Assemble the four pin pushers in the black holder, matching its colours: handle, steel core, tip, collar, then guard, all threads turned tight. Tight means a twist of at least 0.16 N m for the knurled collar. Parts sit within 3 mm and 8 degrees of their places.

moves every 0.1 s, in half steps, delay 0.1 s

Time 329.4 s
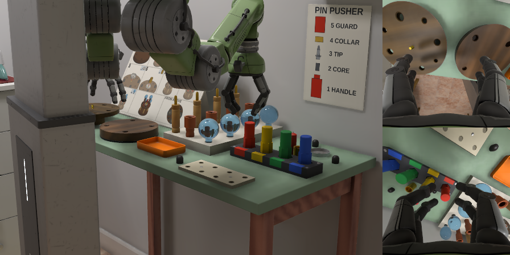C514 R533576594500600501406500533038t519473647i518527647m482526647r482474647e500541532 L427585677500600500577500437126t518574647i518426647m482426647r482574647e439547605

R486494465
R493504479
R497506491
hold
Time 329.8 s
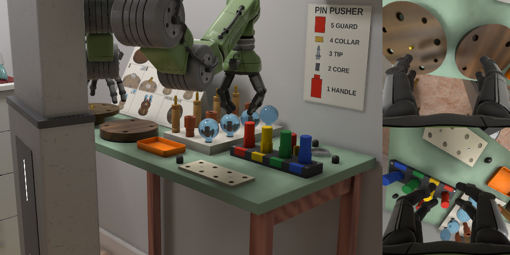C514 R531575588500600500406500533038t519473647i518527647m482527647r482474647e497540524 L427585677500600500577500437126t518574647i518426647m482426647r482574647e439547605

hold
hold
hold
hold
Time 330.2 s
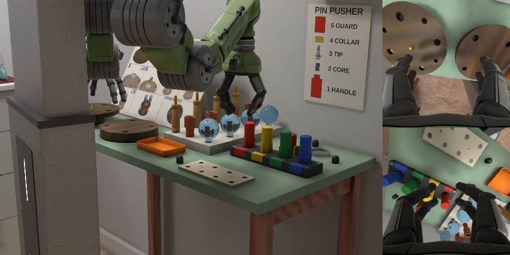C514 R531576588500600500406500533038t519473647i518527647m482527647r482474647e496540524 L427585677500600500577500437126t518574647i518426647m482426647r482574647e439547605

R499500498
hold
hold
hold
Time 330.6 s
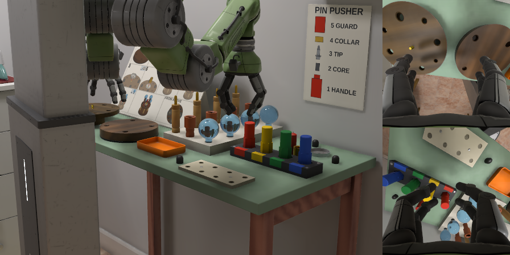C514 R531576588500600500406500533038t519473647i518527647m482527647r482474647e496540524 L427585677500600500577500437126t518574647i518426647m482426647r482574647e439547605

done
